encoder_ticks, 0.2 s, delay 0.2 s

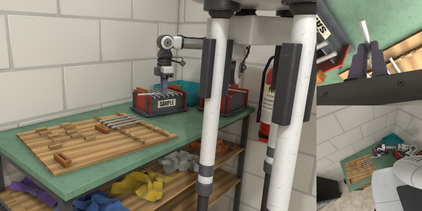R joints 57 98 -79 135 104 -92 -3, 566 69 145, 0 0 -100, -99 14 0, 9. Torso joints 687. Base. Camera -523 687 413, 85 -46 -26, -47 -88 2
2692,3164,1154,3580,3228,998,2013,9,687,0,0,2048

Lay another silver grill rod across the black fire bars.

2868,3161,1196,3513,3250,949,1949,0,687,0,0,2048
